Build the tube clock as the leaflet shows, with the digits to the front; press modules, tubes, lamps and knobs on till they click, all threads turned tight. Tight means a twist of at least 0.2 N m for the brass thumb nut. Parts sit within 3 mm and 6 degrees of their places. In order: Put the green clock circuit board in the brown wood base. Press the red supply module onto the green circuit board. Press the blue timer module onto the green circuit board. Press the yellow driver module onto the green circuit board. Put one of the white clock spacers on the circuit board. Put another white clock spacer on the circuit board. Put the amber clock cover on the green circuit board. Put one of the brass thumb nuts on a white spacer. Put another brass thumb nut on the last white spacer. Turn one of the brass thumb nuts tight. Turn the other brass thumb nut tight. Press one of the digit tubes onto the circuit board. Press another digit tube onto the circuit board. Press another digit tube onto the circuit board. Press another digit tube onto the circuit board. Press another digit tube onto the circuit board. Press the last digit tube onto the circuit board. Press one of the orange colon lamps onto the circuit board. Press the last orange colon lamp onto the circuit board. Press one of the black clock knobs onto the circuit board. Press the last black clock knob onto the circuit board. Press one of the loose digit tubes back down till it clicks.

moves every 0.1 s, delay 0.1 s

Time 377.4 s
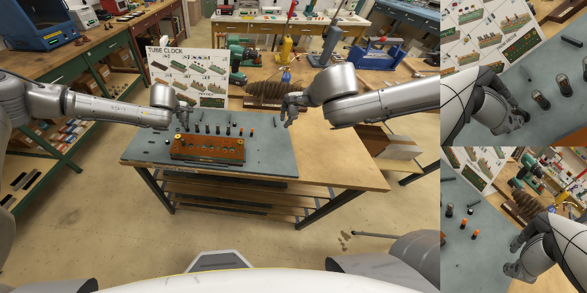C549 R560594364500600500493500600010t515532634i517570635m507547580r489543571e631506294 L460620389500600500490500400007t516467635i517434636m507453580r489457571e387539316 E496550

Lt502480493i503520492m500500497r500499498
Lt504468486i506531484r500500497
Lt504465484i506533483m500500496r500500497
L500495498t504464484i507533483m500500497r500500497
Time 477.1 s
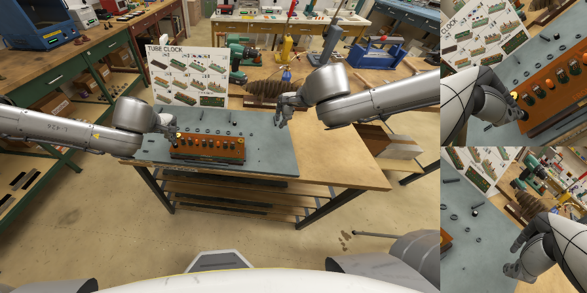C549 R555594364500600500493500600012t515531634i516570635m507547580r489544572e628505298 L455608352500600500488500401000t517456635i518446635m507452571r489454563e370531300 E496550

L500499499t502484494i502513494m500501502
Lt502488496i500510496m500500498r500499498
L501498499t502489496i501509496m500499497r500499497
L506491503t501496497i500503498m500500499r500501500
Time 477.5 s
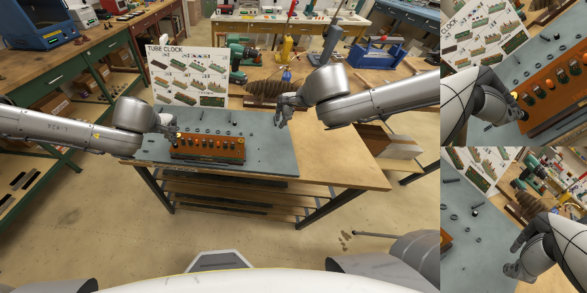C549 R555594364500600500493500600012t515531634i516570635m507547580r489544572e628505298 L455607352500600500488500401000t517456635i518445635m507452571r489454562e370531300 E496550

L512484509t498509499i499490501m500501506r500501505
L524483518t497517500i498482501m500502508r500501506
L536487525t497516500i498482501m500500505r500501506
L542494529500500500500m500500502r500501505e541497534
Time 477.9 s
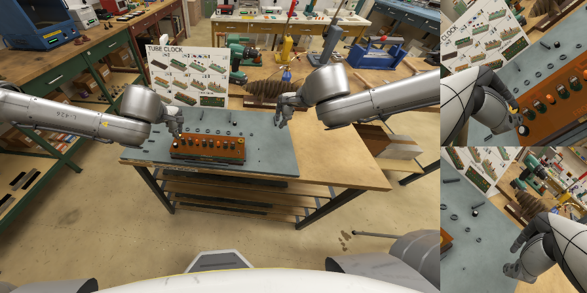C549 R555594364500600500493500600012t515531634i516570635m507547580r489544572e628505298 L462602358500600500488500401009t516468634i517432636m507453577r489456567e374529304 E496550

L543499530t500503500m500500502e544500533
L542502530e543504530
L542504530m500500502e542508527
L542506530t500499500e544511525
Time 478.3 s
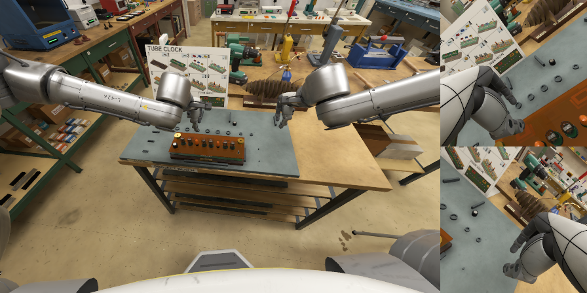C549 R555595364500600500493500600012t515531634i516570635m507547580r489544572e628505298 L479602370499600499488499401018t515473634i516425636m507453579r489457571e391528317 E496550

L541508530e544512522
L541509530
L540511529
L540512529
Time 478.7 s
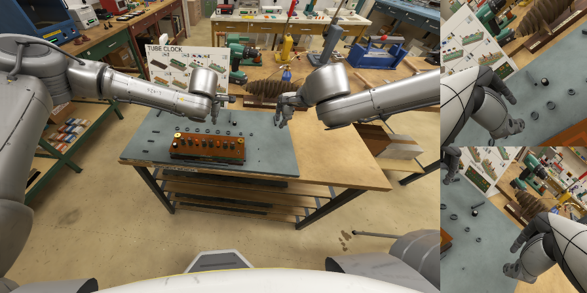C549 R555594364500600500493500600012t515531634i516570635m507547580r489544572e628505298 L497606383499600499488499401017t515473634i516424636m507453580r489457571e409532326 E496550

L539514529e548516512
L537517527
L533518524
L522519516
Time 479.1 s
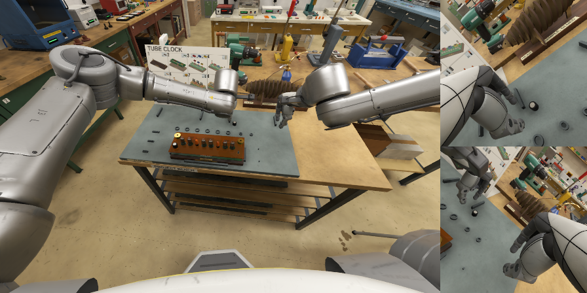C549 R555594364500600500493500600012t515531634i516570635m507547580r489544572e628505298 L513612395499600499488499401017t515472634i516424636m507453580r489457571e429538331 E496550

L511516508
L502510503
hold
hold
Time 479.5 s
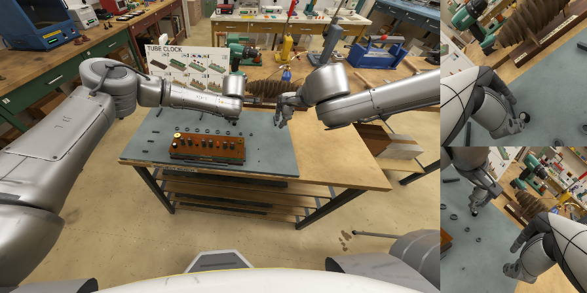C549 R555594364500600500493500600012t515531634i516570635m507547580r489544572e627505297 L518618399499600500488500401017t515472634i516424636m507453580r489457571e437544332 E496550

hold
hold
hold
L498499498
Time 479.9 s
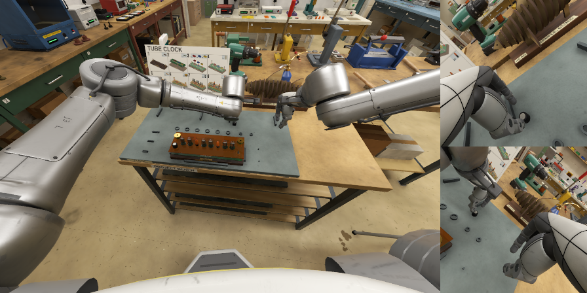C549 R555594364500600500493500600012t515531634i516570635m507547580r489544572e627505297 L518618399500600500488500401017t515472634i516424636m507453580r489457571e437544332 E496550

hold
hold
hold
L499502499500499500500
L498506498
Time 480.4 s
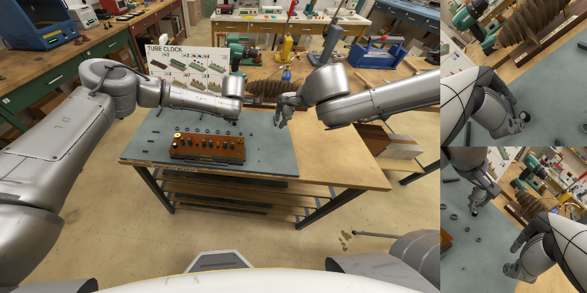C549 R555594364500600500493500600012t515531634i516570635m507547580r489544572e628505298 L517618399500600500488500401017t515472634i516424636m507453580r489457571e437544332 E496550

L498510498
L499511498500500499500
L499511499
L499510499
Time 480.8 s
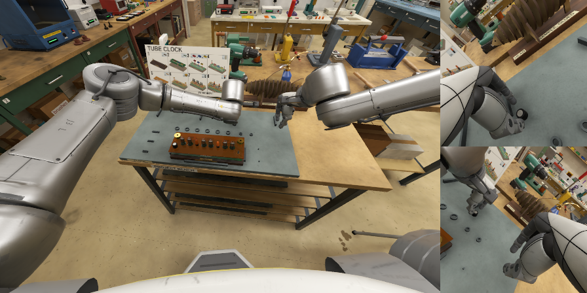C549 R555594364500600500493500600012t515531634i516570635m507547580r489544572e628505298 L517622398500600500489500401017t515472634i516424636m507453580r489457571e437547332 E496550

L499508499e505504500
L499505499e504503500
hold
hold
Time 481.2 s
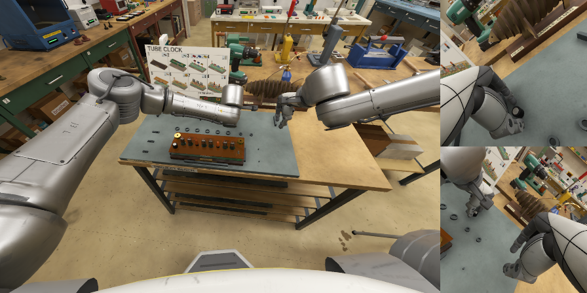C549 R555595364500600500493500600012t515531634i516570635m507547580r489544572e628505298 L517625399500600500489500401017t515472634i516424636m507453580r489457571e437549332 E496550

hold
hold
Lt500499500i500503499
Lt501496500i500507499
Li500505500
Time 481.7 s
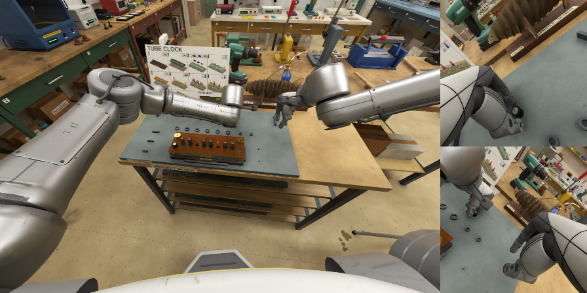C549 R555594364500600500493500600012t515531634i516570635m507547580r489544572e628505297 L517625399500600500489500401016t515472634i516426636m507453580r489457571e437549332 E496550

Lt501496500i500503500
Lt500497500i500504500
Lt500497500i500504500
Lt500497500i500504500
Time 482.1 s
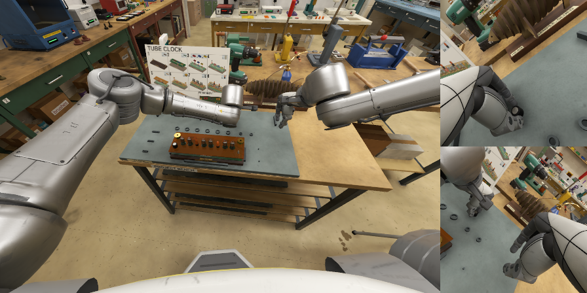C549 R555594364500600500493500600012t515531634i516570635m507547580r489544572e628505297 L517625399500600500489500401008t516467634i516432636m507453580r489457571e437549332 E496550

Lt500501500i500501500
Lt501495499i501507498r500500499
Lt502488496i502513495m500500497r500500497
R500498499 Lt503483495i503516494
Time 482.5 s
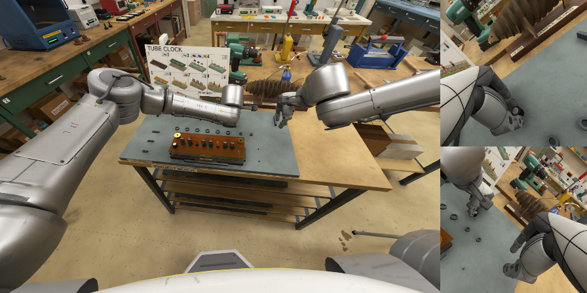C549 R555594364500600500493500600012t515531634i516570635m507547580r489544572e628505297 L517625399500600500489500401007t516467634i517434635m507453580r489456571e437549332 E496550

R503492499 L499492498m500500496r500500497
R507486499 L499483495t501483495i502515495m500500497r500500497
R514482499 L499472484t501483495m500500497r500500497
R520483500 L499467470t501483495m500500497r500500497e487475499
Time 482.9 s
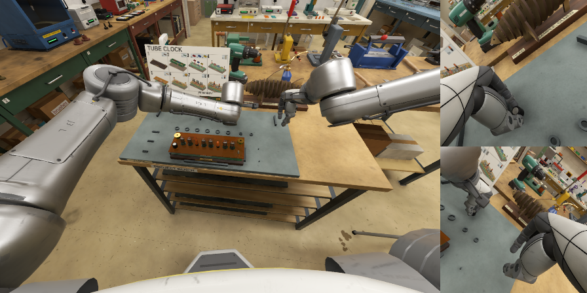C549 R557591364500600500493500600012t515531634i516570635m507547580r489544572e629504295 L517621397500600500489500401005t516466634i517435635m507453575r489456566e437547332 E496550

R520489500e513505484 L499466458t502484495m500500497r500499497
R515495499e510508490 L499471450t502484495m500500497r500499497
L499477446t502484495m500500497r500499497
R501500500 L498481444t502484495m500500497r500499498
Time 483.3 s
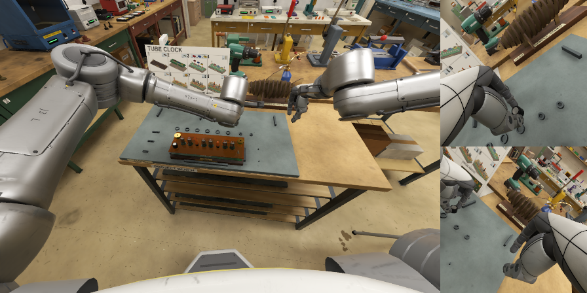C549 R565588364500600500493500600012t515531634i516570635m507547580r489544572e634506288 L517609381501600501489501401005t516465634i517435635m507453571r489455562e430537332 E496550

L498484443t502484495m500499497
L499488442t502484495r500498499e497490499
L500495443t502484495m500499499e501493500
L500502447t502484495e504498501
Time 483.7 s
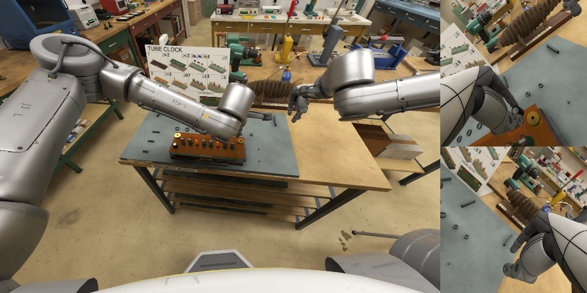C549 R565588365500600500493500600012t515531634i516570635m507547580r489544572e634506288 L517604358501600501489501401006t516465634i517435635m507452568r489454560e426533331 E496550

L499512462t502484495e507506501
L499516479t502484495e504511502
R499499499 L499512492t502484495
Lt502484495
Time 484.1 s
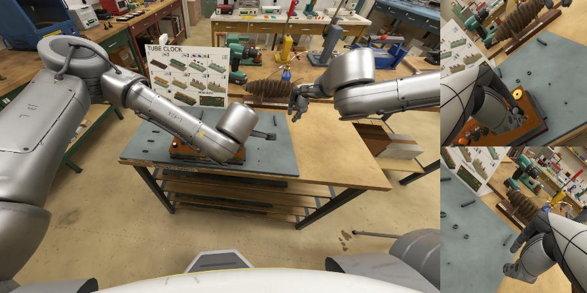C549 R565588365500600500493500600012t515531634i516570635m507547580r489544572e634506288 L517608345501600500489500401006t516465634i517435635m507451568r489453560e428534331 E496550

L499501498t502484495
Lt502484495
Lt502484495
L499499499t502484495
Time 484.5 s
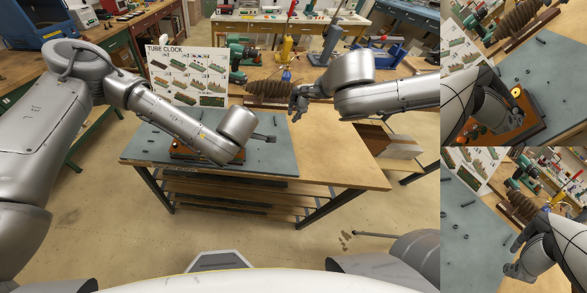C549 R565588365500600500493500600012t515531634i516570635m507547580r489544572e634506288 L517608344500600500489500401006t516465634i517435635m507451568r489453560e428535331 E496550

L499500499t502484495
L498502500499501500500t502484495
L498504500t502484495
L498504499t502484495
L499504498t502484495
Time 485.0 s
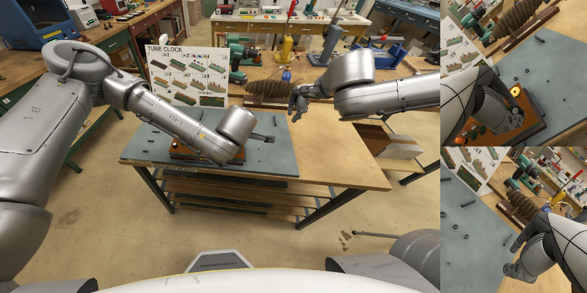C549 R565588365500600500493500600012t515531634i516570635m507547580r489544572e634506288 L517610345500600499488499401006t516465634i517435635m507451568r489453560e427535331 E496550

L499503499t502484495
L499503499t502484495
L499503499t502484495
L499503499t502484495
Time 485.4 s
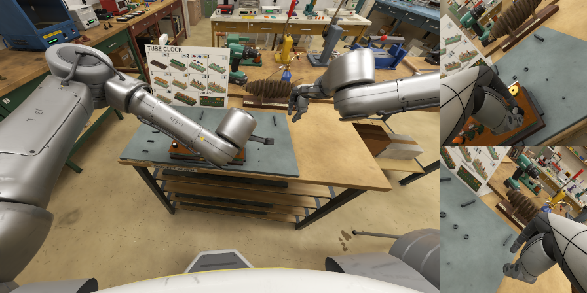C549 R565588365500600500493500600012t515531634i516570635m507547580r489544572e634506288 L517612345500600499488499401006t516465634i517435635m507451568r489453560e427537331 E496550

Lt502484495
Lt502484495
Lt502484495
Lt502484495
Lt501491497i502509497
Lt500499500i500501500
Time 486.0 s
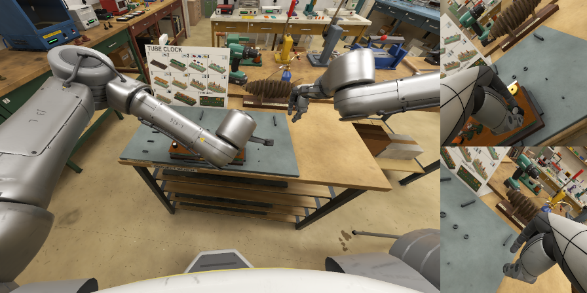C549 R565588365500600500493500600012t515531634i516570635m507547580r489544572e634506288 L517612345500600499488499401006t516465634i517435635m507451568r489453560e428538332 E496550

Lt500501500i500499500
hold
Lt500501500i500499500
hold
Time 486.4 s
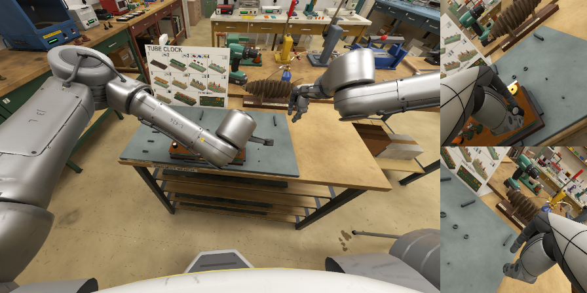C549 R565588365500600500493500600012t515531634i516570635m507547580r489544572e634506288 L517612345500600499488499401009t516467634i517433635m507451568r489453560e428538332 E496550

Lt499503500i499497500
hold
Li500497500m500500502r500501503
Lm500503505r500501505
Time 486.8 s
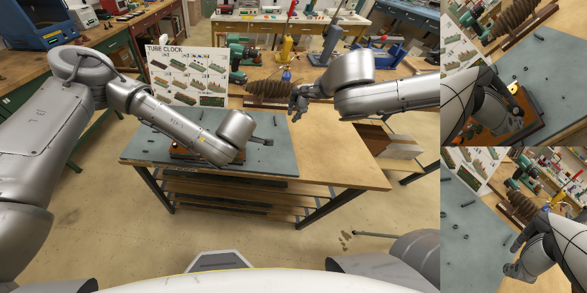C549 R565588365500600500493500600012t515531634i516570635m507547580r489544572e634506288 L517612345500600499488499401013t515470634i516431635m507451568r489453560e428538331 E496550

L499496499i500499500m500500506r500501506
L499488499m500500504r500501506
L499486499m499498505r500502505
L499491498r500502504
